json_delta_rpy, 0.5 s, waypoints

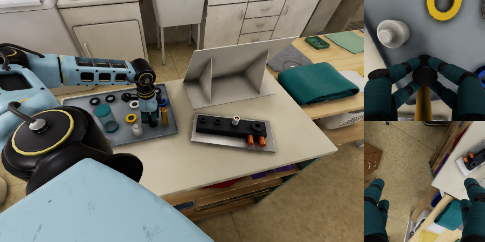R 541 -178 488, 0 0 -100, 0 100 0, 112, tips 19 -66 131, 19 66 131, -19 66 131, -19 -66 131. L 325 459 47, 0 0 -100, 71 71 0, 9, tips 20 13 129, 19 -13 129, -19 -12 129, -19 14 129. Base. Head 46 52. Camera 106 56 599, 42 44 -79, 72 -69 0

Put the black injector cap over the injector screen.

{"right": {"position": {"x": -0.3, "y": -0.6, "z": 0.5}, "rotation": {"roll": 0.1, "pitch": -0.1, "yaw": 0.0}}, "left": {"position": {"x": 0.8, "y": -1.1, "z": 76.8}, "rotation": {"roll": -0.3, "pitch": 0.2, "yaw": 0.0}, "grip": 0.00, "thumb": {"thumb_x": -1.4, "thumb_y": -18.5, "thumb_z": -8.7}, "index": {"index_x": 0.0, "index_y": 29.5, "index_z": -16.7}, "middle": {"middle_x": 0.0, "middle_y": 26.2, "middle_z": -15.8}, "ring": {"ring_x": 0.0, "ring_y": -30.4, "ring_z": -16.6}}, "base": {"forward": 0.4, "left": -0.1, "turn_left": 0.0}, "head": {"pan": -0.1, "tilt": 0.0}}
